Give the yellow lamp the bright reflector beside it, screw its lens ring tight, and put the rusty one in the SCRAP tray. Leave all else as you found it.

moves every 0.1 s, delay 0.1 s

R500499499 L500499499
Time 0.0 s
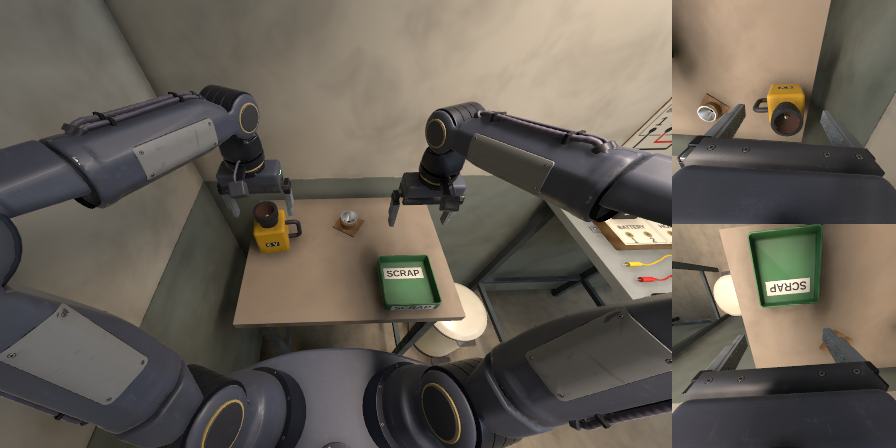C552 R545612340500600500400500497110e575535270 L459607343500600500400500497110e426535273

B499499505
B495497517
B490494533
B485492548
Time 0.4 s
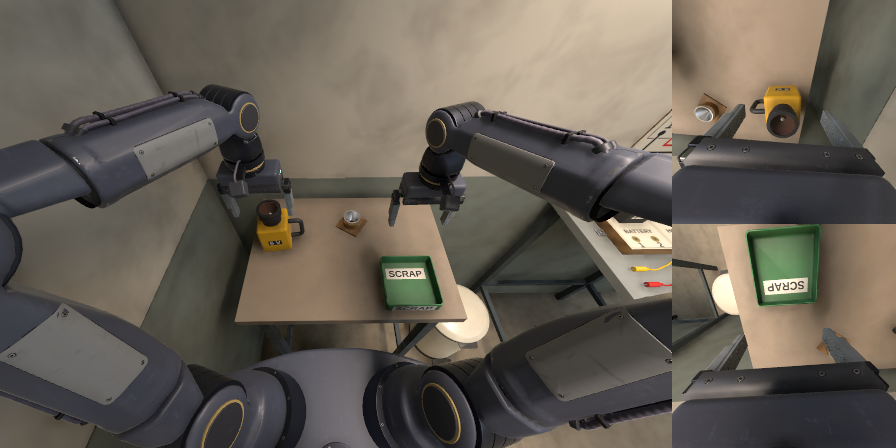C552 R544612340500600500400500495110e575535269 L458607342500600500400500496110e426535272

B482490560
B481488567
B480487571
B480488568
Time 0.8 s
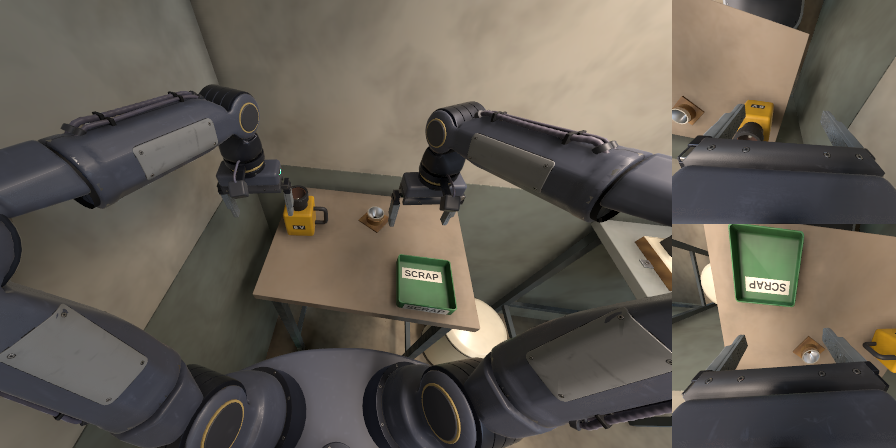C551 R546611336500600500400500491110e579534267 L459606334500600500400500492110e430534262

L500500499 B482489561
B485491552
B489493539
B494496521
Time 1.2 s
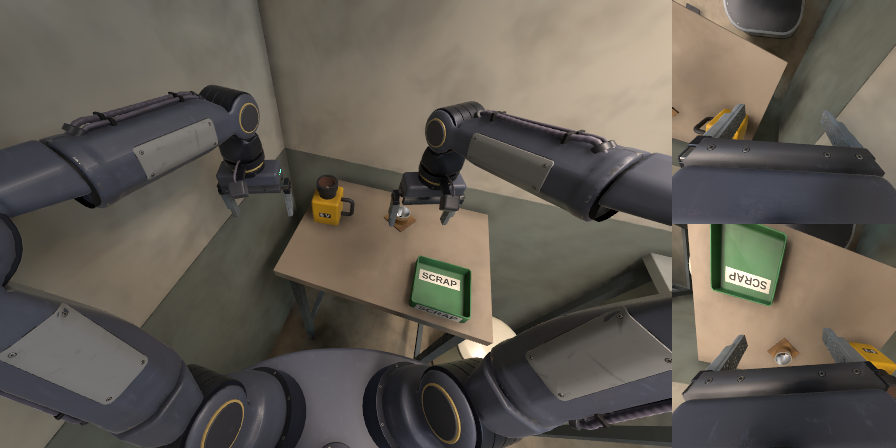C552 R544611339500600500400500493110e575534270 L457606339500600500400500494110e426534268

hold
hold
hold
hold
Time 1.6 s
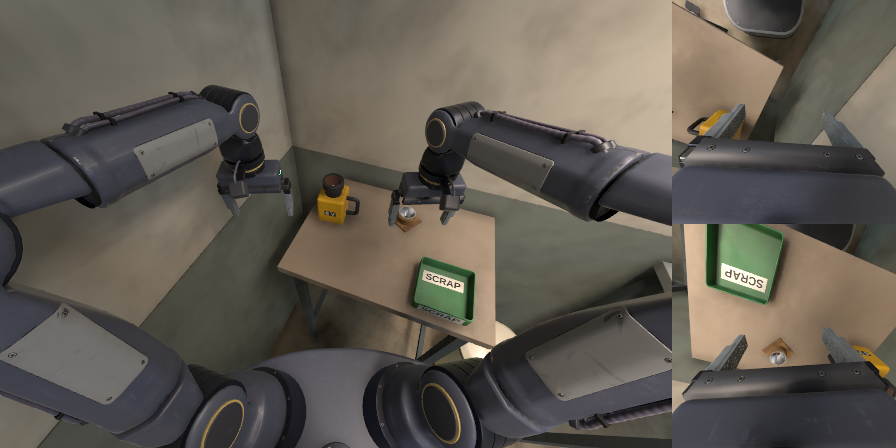C552 R546611339500600500400500496110e575534268 L459606341500600500400500496110e427534271

hold
R499500499500501501500 L501499500500501500480
R498500500499502502500 L501499501500503500500
R498501501497504503500 L503500501500506500500
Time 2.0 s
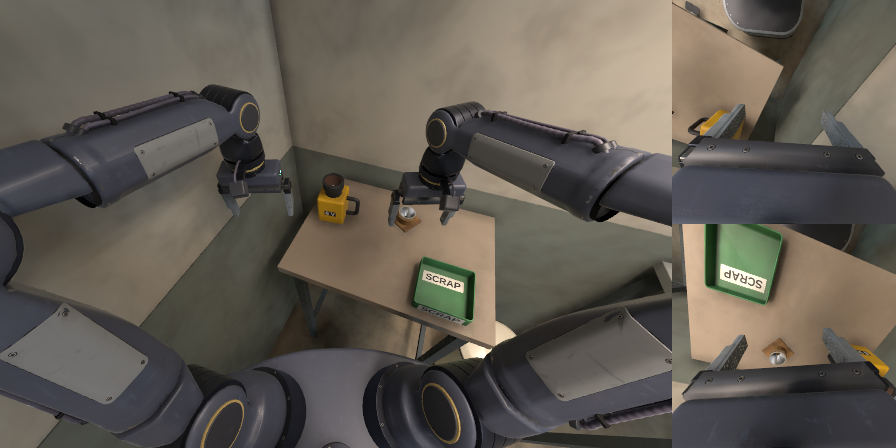C552 R546611339499600500400499497110e576534268 L459606341500600500400500497110e427534271

R496502502496506504500 L504500502500508500500
R494503503495508506500 L506499504500511500500
R493504504494510508500 L507498506500514500500
R492505506493512509500 L508499507500517500500
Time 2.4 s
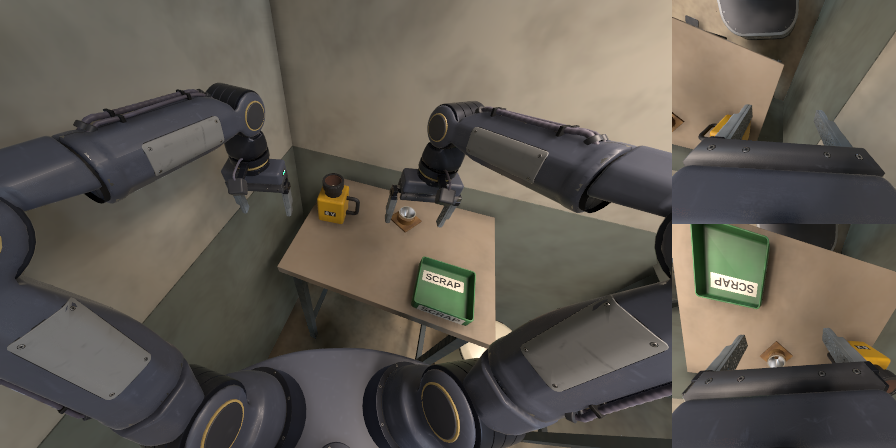C552 R544612340491599493401492507110e575535272 L461606343500600500401500511090e427535273

R490505507492513510500 L509499507500518500500
R490504507491513511500 L510499507501519500500
R490504506491513511500 L510499507501520500500
R490505506492514511500 L510499508500520500500
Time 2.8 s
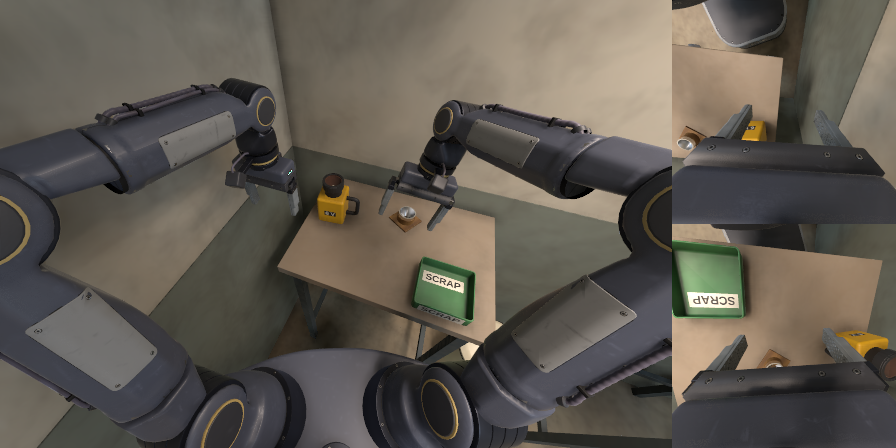C552 R539615343473595483407478530110e575537280 L466606346500600500409500541090e429536278

R489505507492514511500 L510498508500520500500
R490504508492514511500 L510499508500519500500
R489504508491514511500 L510499508500519500500
R490503508491514511500 L510499508500519500500
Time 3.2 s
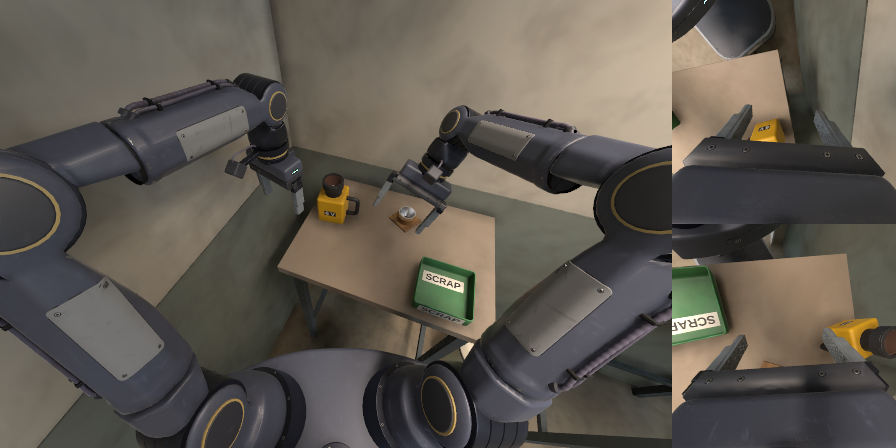C552 R535616346457588480418470548110e575539285 L469606350500600500422500562090e430537282

R489503508491514511500 L510499508501520500500
R490504508492514511500 L510498507501520500500
R490504508492514511500 L510499507500519500500
R490503508491513511500 L510499508500519500500
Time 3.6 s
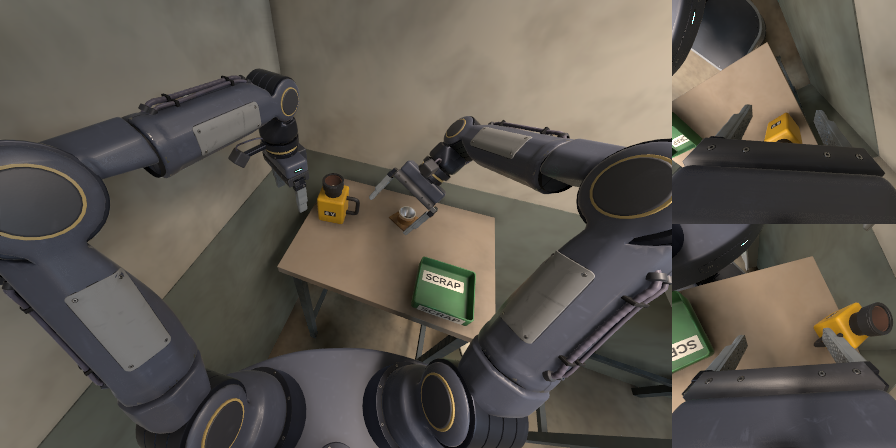C552 R530619351437575480437466570110e577543291 L474605354500600500446500584090e433539288

R490503509492513511500 L509499508500519500500
R490503509492514511500 L509499507500520500500
R491503509491514511500 L510499507500519500500
R491503510491514511500 L510499508500519500500
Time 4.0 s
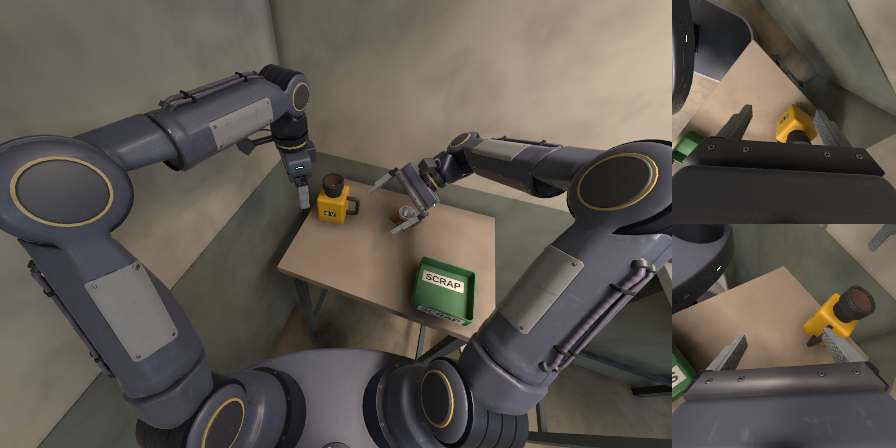C552 R527620354424563484455467583110e579545294 L478605357500600500469500595090e434541291

R491503510491514511500 L510499508500520499500
R490502509492514511500 L509498508501520499500
R490503510492514511500 L509498507501520500500
R491503510492513511500 L510499507500519500500
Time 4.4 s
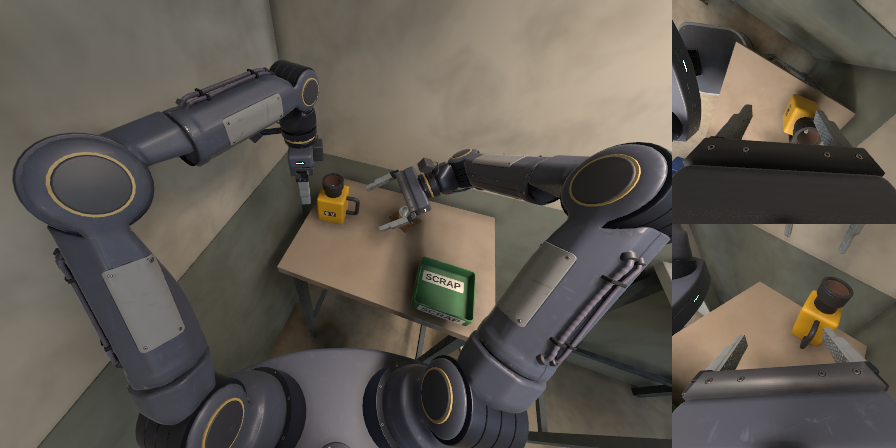C552 R523621359413549494479474594110e581548297 L482605361500600500497500600090e436544296

R492503510491513511500 L510499508500519500500
R492503511491514511500 L510499508500520500500
R492503510492514510500 L510499507500519500500
R493502510492513509500 L510499507500519500500
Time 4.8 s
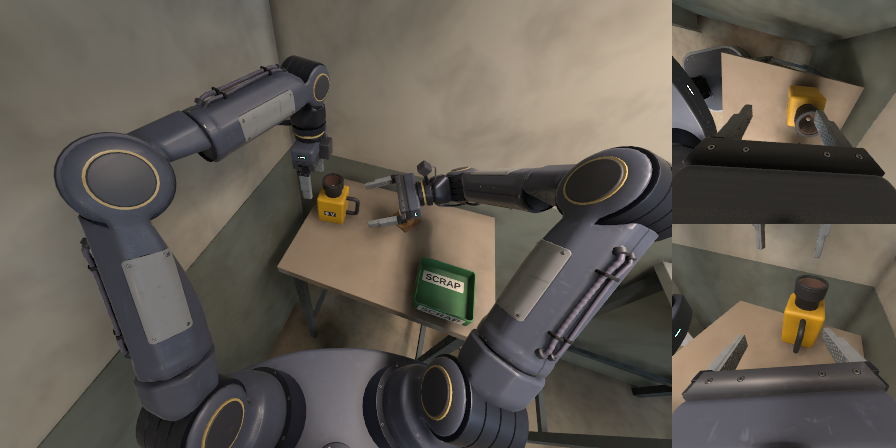C552 R519623364406534507501485599110e583551300 L486605364500600500526500597090e439546301

R494502509493512509500 L509498508501519500500
R494502507494510508500 L509499508501520500500
R495501505496508506500 L510499507500519500500
R497501504497505504500 L510499507500519500500
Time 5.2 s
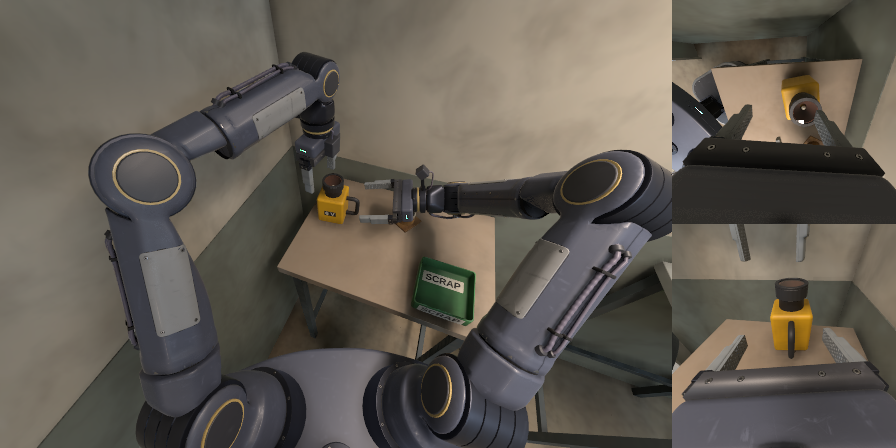C552 R517624367405524519519496598110e585554302 L491604368500600500552500585090e442550305

R498500502498503503500 L509499508500519500500
R498499501499502502500 L508499507500517500500
L507499506500516500500
L506499504501513500500
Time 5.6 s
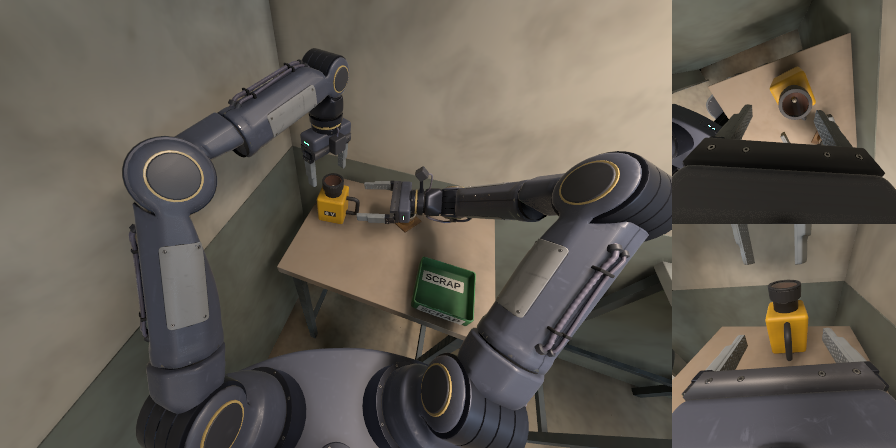C552 R516624369405520523523500597110e586555303 L495604372500600500575500566090e447554310

L505499503501510500500
L503499502500507500500
L501499501500504500500
L500499500
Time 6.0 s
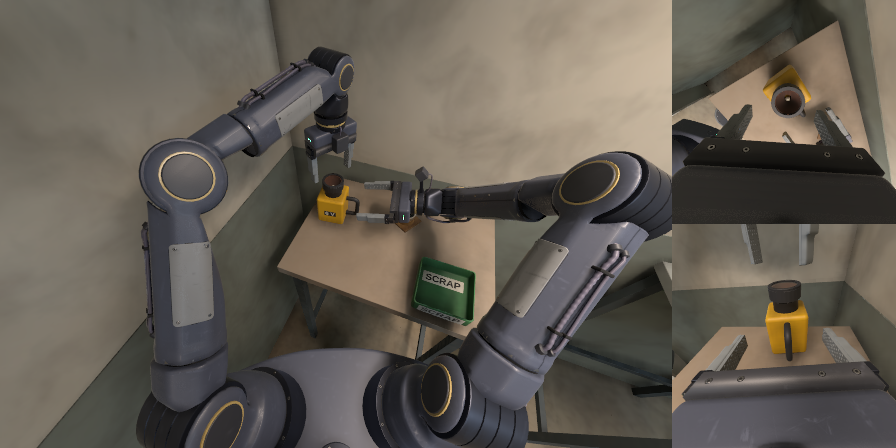C552 R516624369405521523523500597110e586555303 L496604373500600500581500558090e449555311

hold
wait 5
R499499498 L498498498
hold
hold
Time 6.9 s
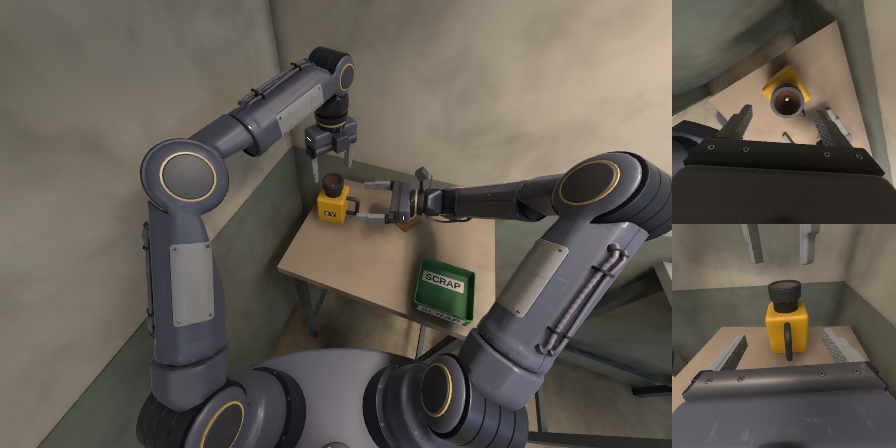C552 R516624369405521523523500597110e586555303 L497604373500600500582500558090e449555311

R499499499
hold
R499499499500500500486 L499500499500500500486
R497501500 L500502499
R493503502 L500506500
R487506505500501499500 L501511501
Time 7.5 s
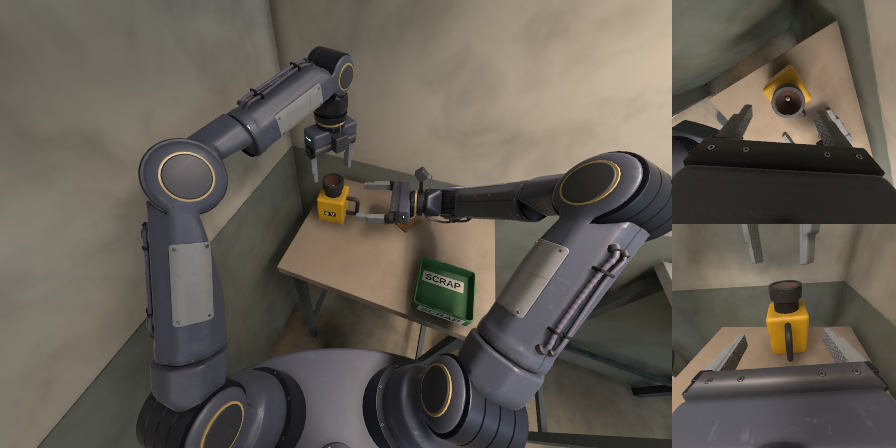C552 R515625369405521523523500597106e585556304 L497604373500600500582500558090e449556312

R482507507500502499500 L501515502500500499500
R477508508 L501519502
R474509508500501500500 L500521501
R475506507 L500518500
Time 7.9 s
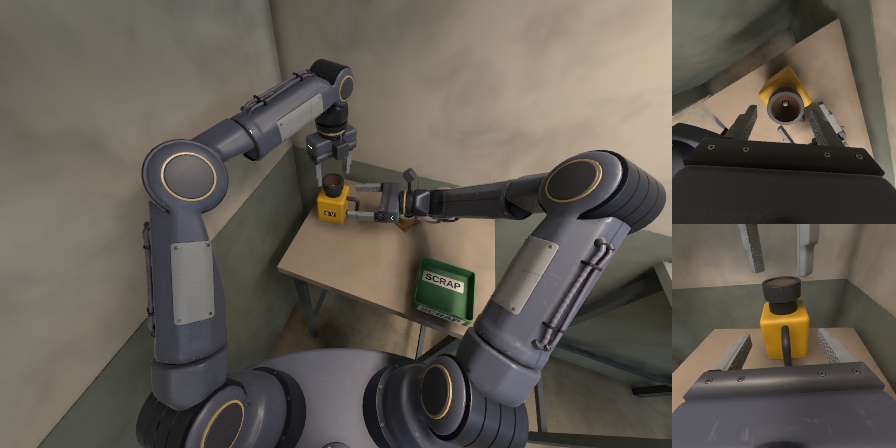C552 R507628372405521524525500597096e582559309 L497612374500600500582499558076e448557313

R479504505 L500512500
R485502503 L500506499
R491501501 L499503499
R496500500 L499501499
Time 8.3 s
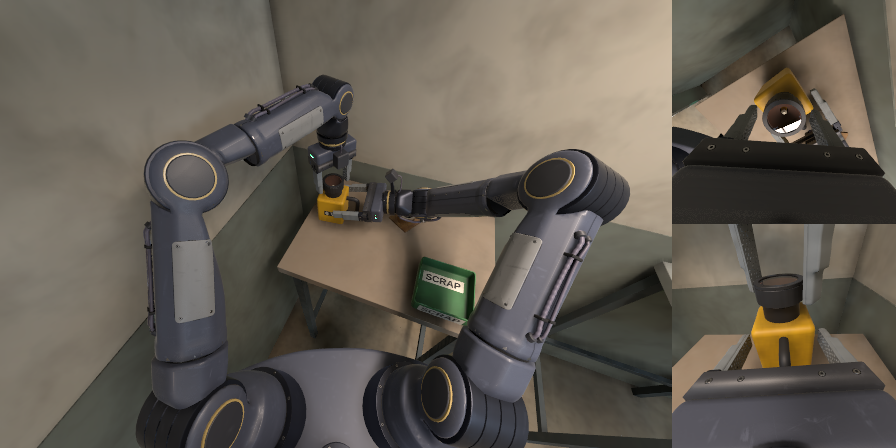C552 R500630374405521525525500597096e580560312 L497616375501600500582499558076e447558314

hold
hold
R500499499500500500470 L500499499500500500470
hold
hold
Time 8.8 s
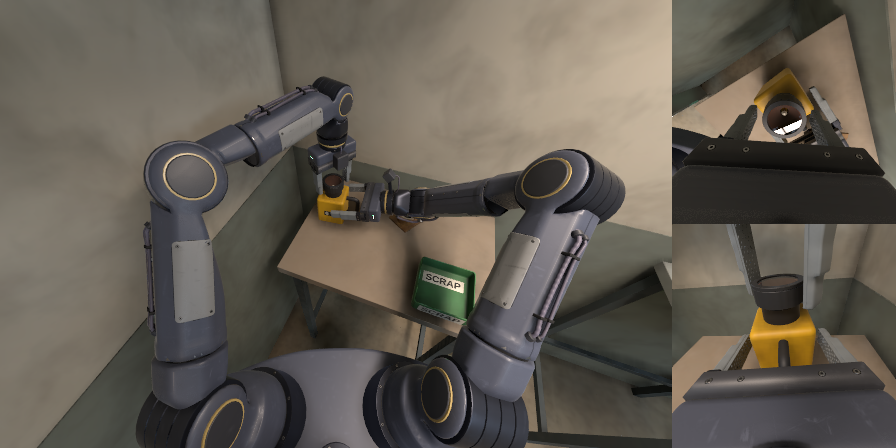C552 R499630374405521525525500597096e580561312 L497617375500600500582499558076e447558314

hold
hold
hold
hold
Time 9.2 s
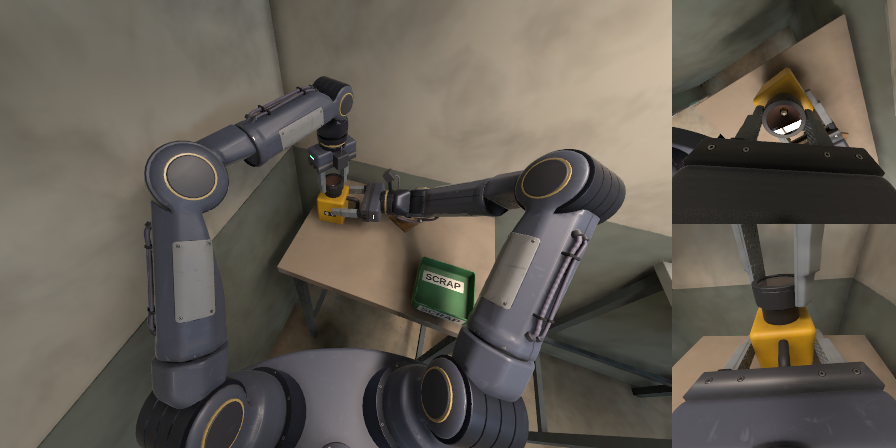C552 R499630374405521525525500597078e580561312 L497617375500600500582500558057e447558314

hold
L499499498500492500500
L499499498500482500500
L499499499500466500500
L499499499499453500500
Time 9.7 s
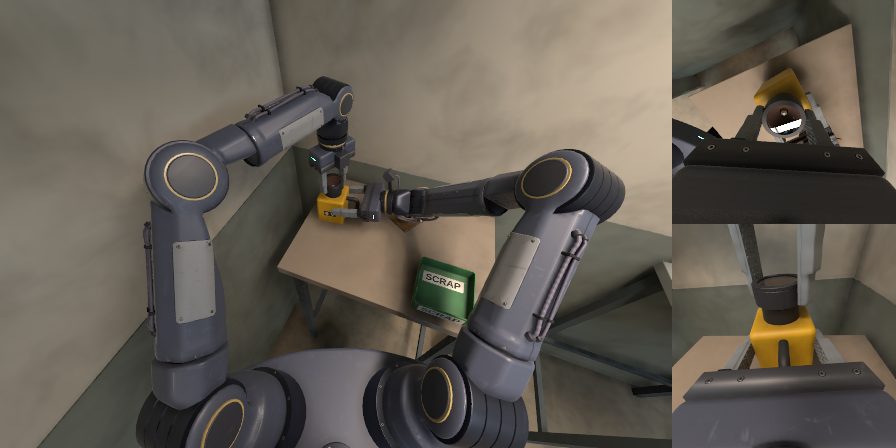C552 R499630374405521524525500597078e580561312 L497617375500600500565500576057e448557313

L499499499499446500500
L499499499499446500500
L499499499500446500500e505498498
L499499498500447500500
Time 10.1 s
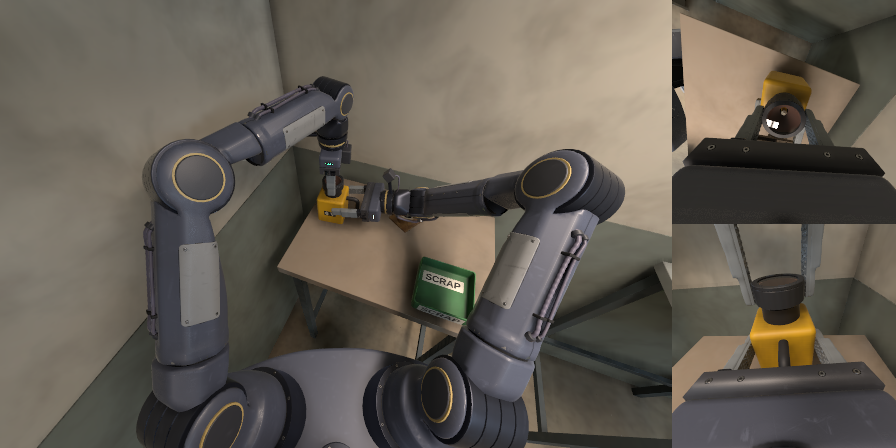C552 R499630374405521524525500597078e580561312 L497617375500600500503500600057e450555311

L499499499499445500500
L499499499499446500500
L499499499499446500500
L499499498500446500500
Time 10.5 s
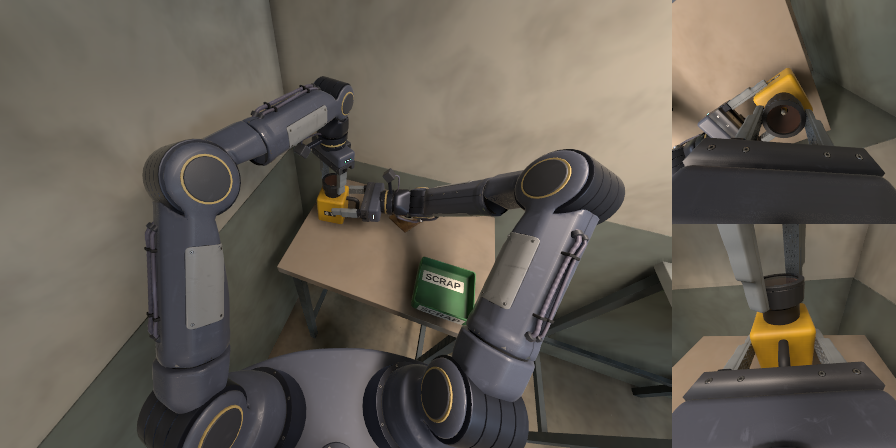C552 R499630374405521524525500597078e580561312 L497617375500600500431500573057e453554310

L499499498500446499500
L499499499499447499500
L499499499499447499500
L499499499500446500500
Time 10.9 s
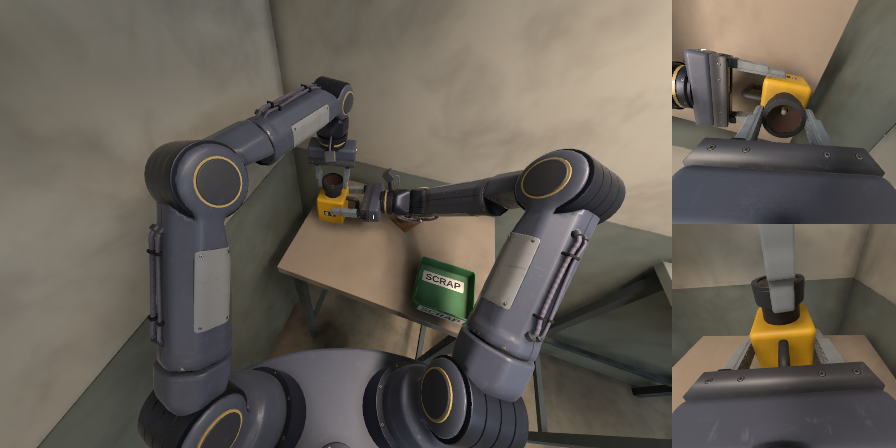C552 R499630374405521524525500597078e580561312 L497617375500600500400500503057e456552308

L499499499500446500500
L499499499500446499500
L499499499500446499500
L499499499500446499500
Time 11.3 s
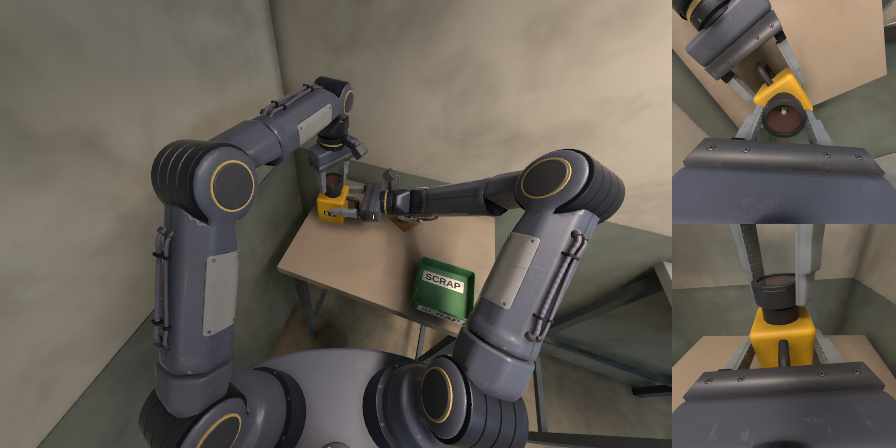C552 R499630374405521524525500597078e580561312 L497617375500600500427500432057e460551306

L499499499500445500500
L499499499500446500500
L499499499500446500500
L499499499500450500510
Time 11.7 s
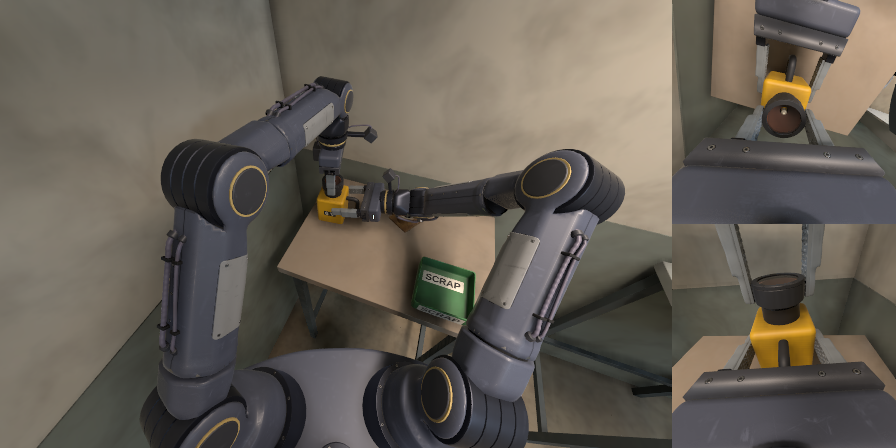C552 R499630374405521524525500597078e580561312 L497617375500600500497500400057e465550304

L499499499500469500500
L499499499500488500500
hold
L500500498500504500500
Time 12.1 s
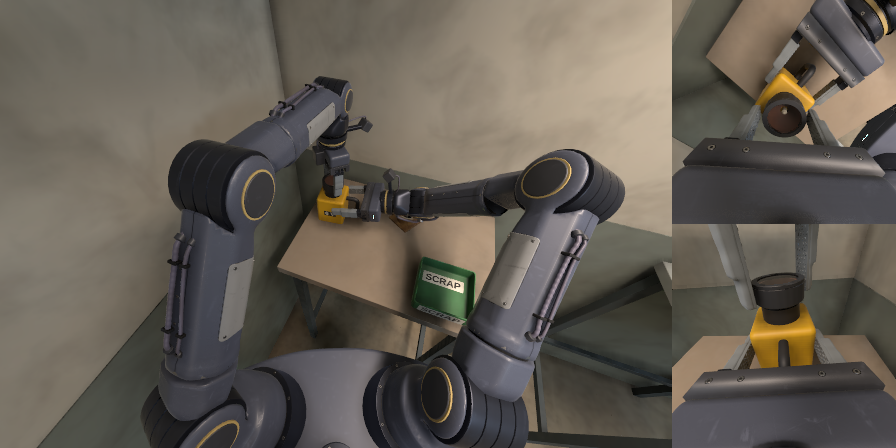C552 R499630374405521524525500597078e580561312 L497616375500600500535500406067e467550303

L500500498500523500500
L499499499500543500500
L499499499500554500500
L500499499501555499500
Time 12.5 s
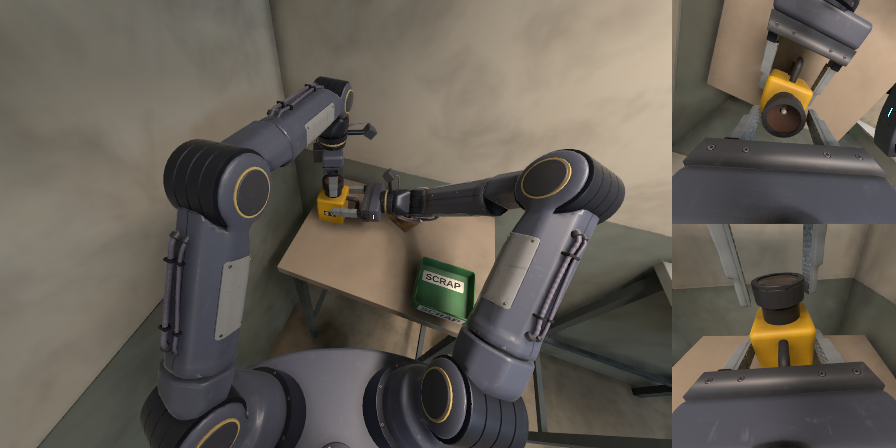C552 R499630374405521524525500597078e580561312 L497616375500600499493499400067e466550303

L499499499501555499500
L499499499500556500500
L499500499500557501500
L500500499500556500500
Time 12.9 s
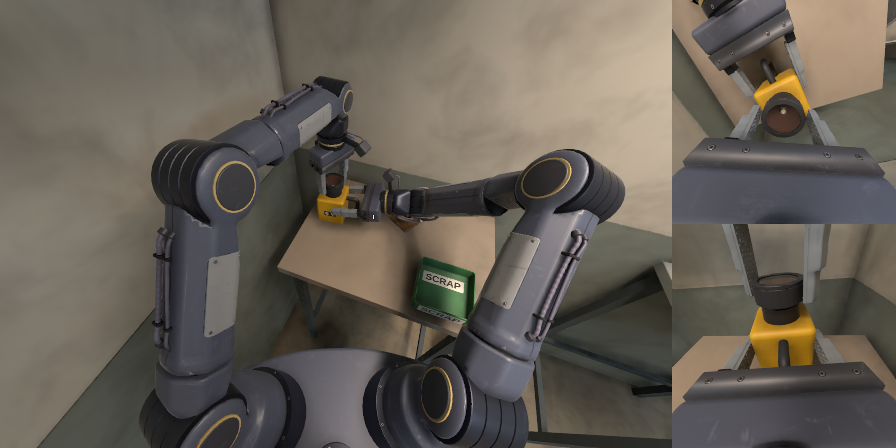C552 R499630374405521524525500597078e580561312 L497616375500600500423500436067e461550305

L500499499500557500500
L499499499500557500500e488505508
L500499499500556500500
L499499499500555500500
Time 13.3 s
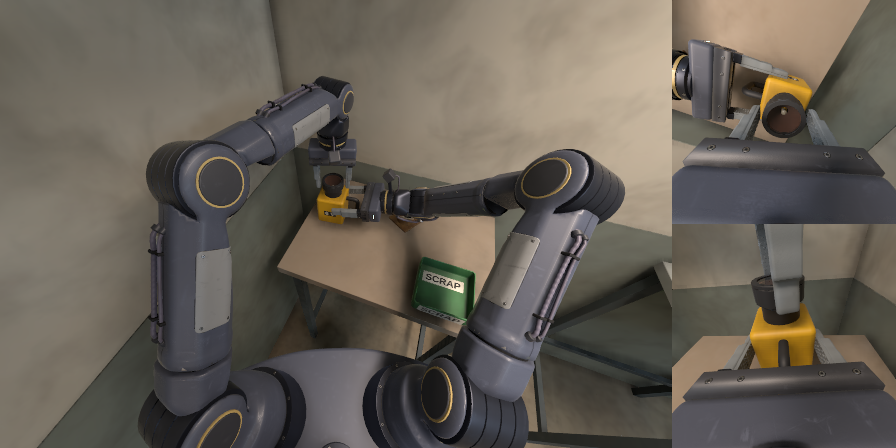C552 R499630374405521525525500597078e580561312 L497617375500600500401500513067e457552307

L500500499500556500500
L499500499500555499500
L499500499500556499500
L499499499501556500500
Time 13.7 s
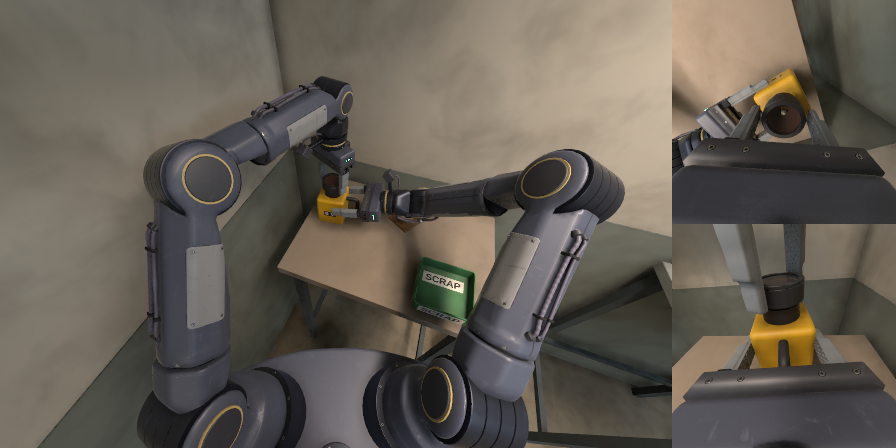C552 R499631374405521525525500597078e580561312 L497617375501600499441501581067e453554310

L500499499501555500500
L500499499500556500500
L499500499500557500500
L500500498500556500500
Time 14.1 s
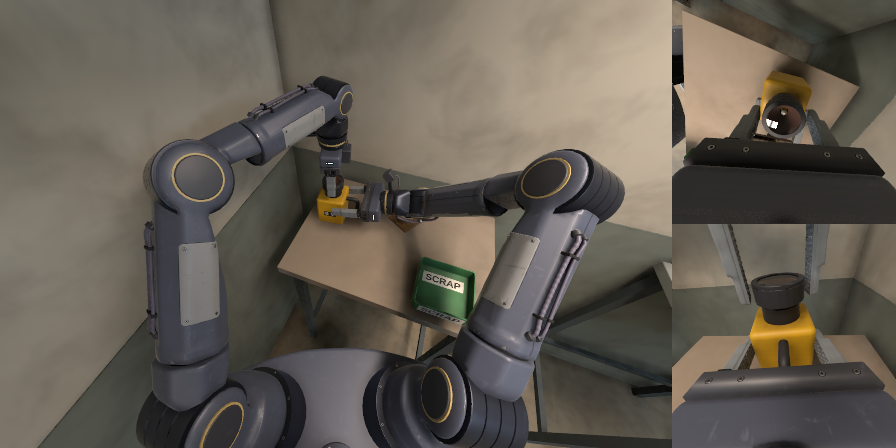C552 R499631374405521525525500597078e580561312 L497617375500600500519500598067e450556312

L500499499500556500500
L500499499501557500500
L499499499501556500500
L499499499500552500500
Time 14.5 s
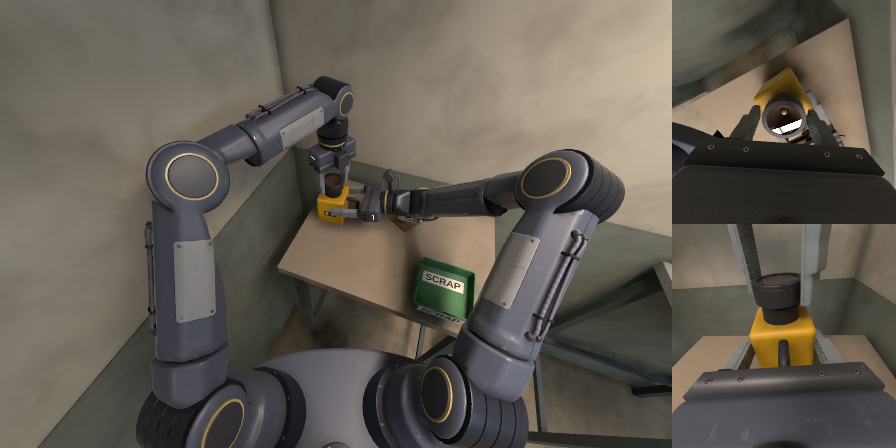C552 R499631374405521525525500597078e580561312 L497617375500600500589500545067e447558314

L500499499500534500500
hold
hold
L499500499500500500479
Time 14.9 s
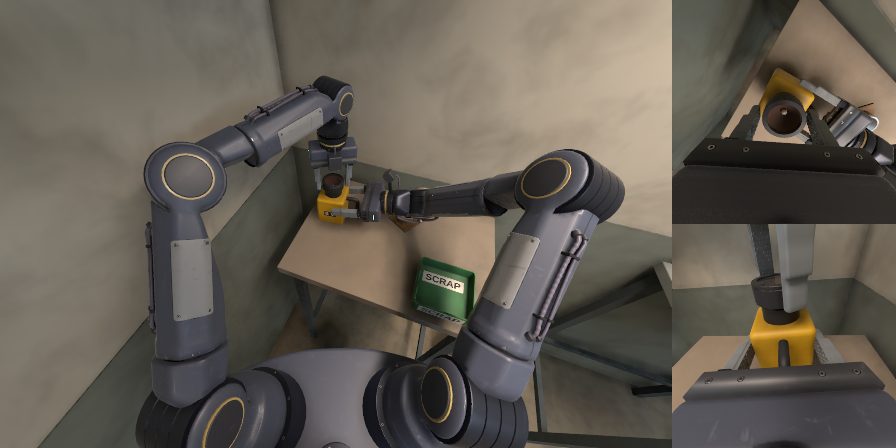C552 R499631374405521525525500597078e580561312 L497617375500600500599500516067e446559315

hold
hold
L500499499
hold
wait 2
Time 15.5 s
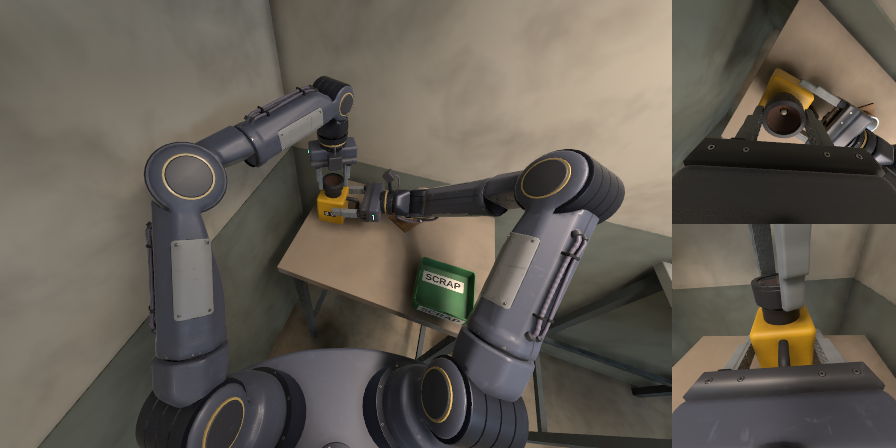C552 R499631374405521524525500597078e580561312 L497617375500600500599500516057e446559315

hold
L499499499500477500500e501501500
L499499499500454500500
L499499499500445500500
L499499499500444500500
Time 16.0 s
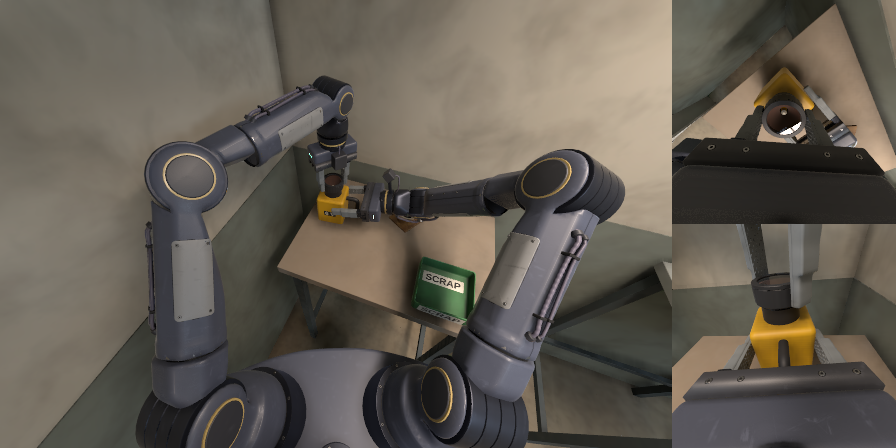C552 R499630374405521524525500597078e580561312 L497617375500600500583500556057e447559314

L499499499500445500500
L499499499500444500500
L499499499500444500500
L499499499500443500500
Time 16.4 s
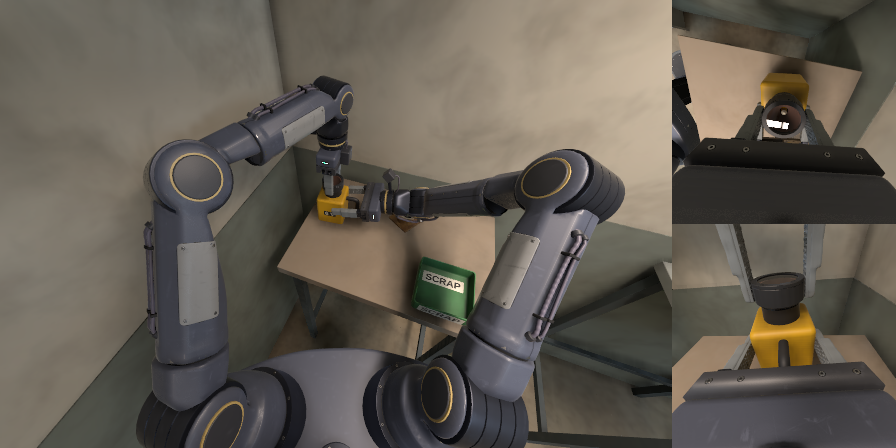C552 R499630374405521524525500597078e580561312 L497617375500600500507500600057e450555312

L499499499500443500500
L499499499500444500500
L499499499500443500500
L499499499500444500500
